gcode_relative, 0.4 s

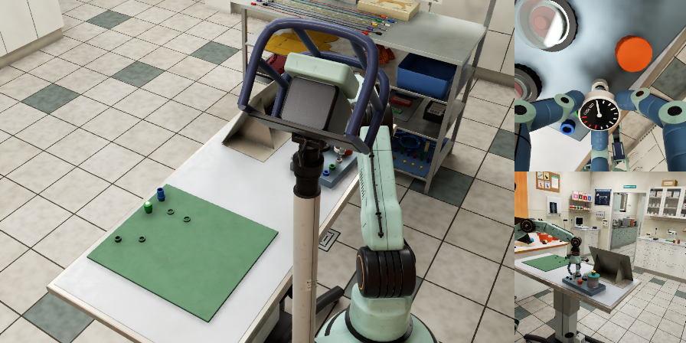R 615 -119 100, 0 -1 -100, -68 -73 1, 34, tips 0 -25 146, 21 12 146, -22 12 146. Base. Camera -760 457 1225, 75 -16 -64, -20 -98 0

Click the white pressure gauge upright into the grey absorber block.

G91 G1 X-0.1 Y0.0 Z-9.0 A0.0 B0.0 C0.0 S19.1
